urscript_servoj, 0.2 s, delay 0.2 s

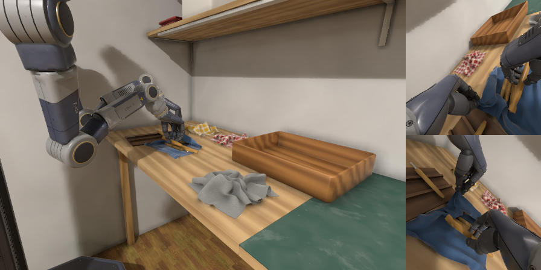R joints -62 20 35 94 -21 -72 13, 481 20 806, 4 1 -100, 98 19 4, 8, tips 17 35 125, 22 58 126, 3 56 125, -12 54 121, -28 53 110. L joints 4 26 -2 88 27 -82 -29, 549 134 838, 0 -13 -99, -85 53 -7, 0, tips 13 -43 124, 22 -51 126, 4 -51 125, -13 -47 122, -28 -49 109. Torso joints 553. Base. Camera 74 -766 1070, 56 78 -27, 81 -58 1
servoj([-1.0785, 0.3464, 0.6080, 1.6472, -0.3605, -1.2550, 0.2335]) # right
rq_move(235) # right
set_thumb([0.017, 0.035, 0.125]) # right
set_index([0.022, 0.058, 0.126]) # right
set_middle([0.003, 0.056, 0.125]) # right
set_ring([-0.012, 0.054, 0.121]) # right
set_little([-0.028, 0.053, 0.110]) # right
servoj([0.0778, 0.4496, -0.0268, 1.5392, 0.4769, -1.4228, -0.5052]) # left
rq_move(255) # left
set_thumb([0.013, -0.043, 0.124]) # left
set_index([0.022, -0.051, 0.126]) # left
set_middle([0.004, -0.051, 0.125]) # left
set_ring([-0.013, -0.047, 0.122]) # left
set_little([-0.028, -0.049, 0.109]) # left
set_torso([0.553])
set_base([0.000, 0.000, 0.0000])

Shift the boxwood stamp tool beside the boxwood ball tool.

servoj([-1.1638, 0.2864, 0.5757, 1.6199, -0.4425, -1.1964, 0.4192]) # right
rq_move(255) # right
set_thumb([0.017, 0.057, 0.117]) # right
set_index([0.020, 0.045, 0.121]) # right
set_middle([0.004, 0.050, 0.122]) # right
set_ring([-0.012, 0.052, 0.120]) # right
set_thumb([0.020, -0.077, 0.106]) # left
set_index([0.019, -0.030, 0.116]) # left
set_middle([0.005, -0.042, 0.120]) # left
set_ring([-0.013, -0.046, 0.122]) # left
set_base([0.000, 0.000, 0.0001])
